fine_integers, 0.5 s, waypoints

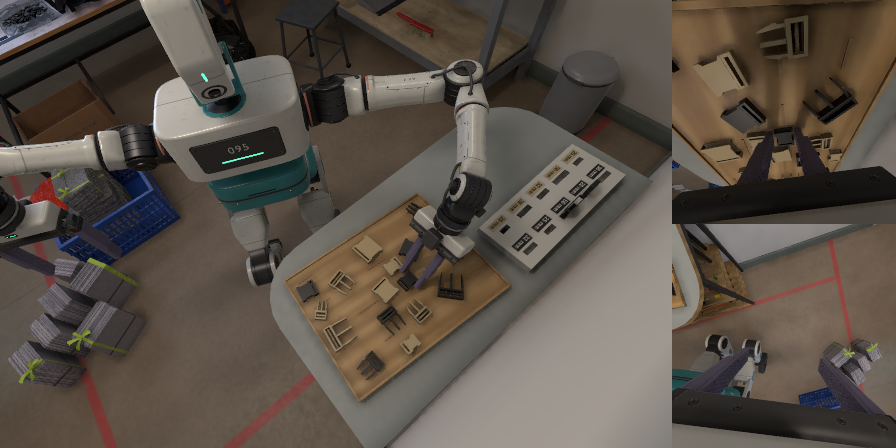R 330 -350 232, 0 0 -100, 0 -100 0, 128. L 470 319 28, 21 -45 -87, 90 43 0, 38. Base. Camera 746 157 833, -50 2 -87, 23 97 -11
33001,-35004,23186,-31407,8,12,12800,47021,31944,2789,14299,22594,-3842,3797,0,0,0

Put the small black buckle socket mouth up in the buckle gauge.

33005,-35005,23183,-31408,7,14,12800,47053,31945,2729,14294,22601,-3837,0,0,3,1
